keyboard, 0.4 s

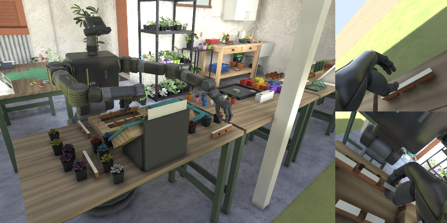R -253 546 1220, -18 96 21, -59 -27 76, 9, tips 16 35 124, 24 58 125, 7 58 125, -10 42 56, -22 42 51. L 336 537 1090, 15 97 -19, -61 24 75, 25, tips 15 -27 124, 24 -66 125, 7 -67 126, -10 -40 66, -21 -39 59. Base. Camera 627, 1 41 91, 100 -3 0

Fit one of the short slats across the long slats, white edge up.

R> d2 f8 s2 x9 thumb 1 0 0 index 0 -1 -1 ring 0 1 -1
